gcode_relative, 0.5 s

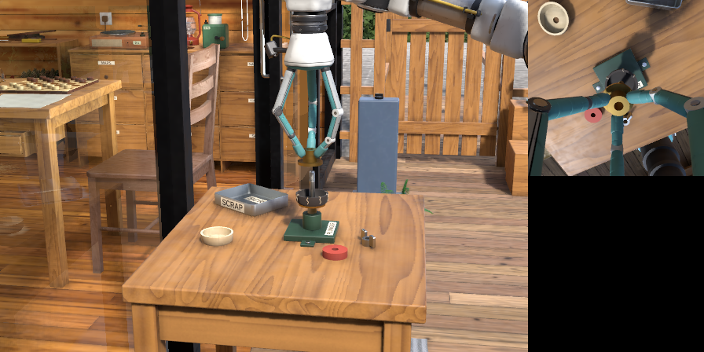R 476 4 978, 0 1 -100, -81 -59 0, 20, tips 0 -14 199, 17 11 198, -13 9 199. Camera 224 1270 1296, 25 -93 -27, -97 -25 -2

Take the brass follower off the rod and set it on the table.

G91 G1 X26.9 Y82.0 Z-53.1 A0.0 B0.0 C0.0 S6.0
M100 (thumb) 0.0 -1.2 0.6
M100 (middle) 0.4 -1.6 -0.4
